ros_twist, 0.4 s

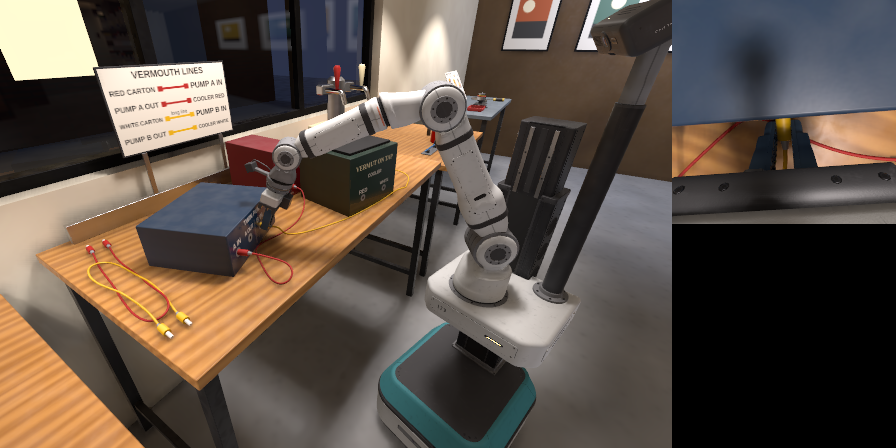R 493 -450 57, 23 -28 -93, -78 -62 0, 14. Base. Camera 866 286 507, -57 -66 -49, -76 65 0

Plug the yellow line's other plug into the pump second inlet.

twist: {linear: {x: 0.001, y: -0.002, z: -0.003}, angular: {x: 0.00, y: 0.00, z: 0.00}}
gripper: {position: 0.030}
cmd_vel: {linear: {x: 0.000, y: 0.000}, angular: {z: 0.000}}
